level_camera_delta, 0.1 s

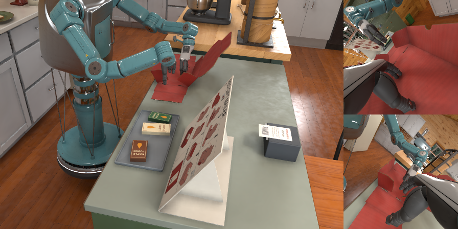R 9 650 1286, 1 98 17, 30 -17 94, 76, tips 15 1 125, 21 92 125, 4 93 125. L 99 722 1486, 11 99 -3, 22 1 98, 76, tips 15 -1 124, 21 -93 125, 4 -92 125. Base. Camera 739, 2 56 83, 100 -4 0

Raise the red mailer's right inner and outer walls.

R500502495496491496501t500500500m500500500 L500514504500500501497t500499500i500503501m500500500 B500500500
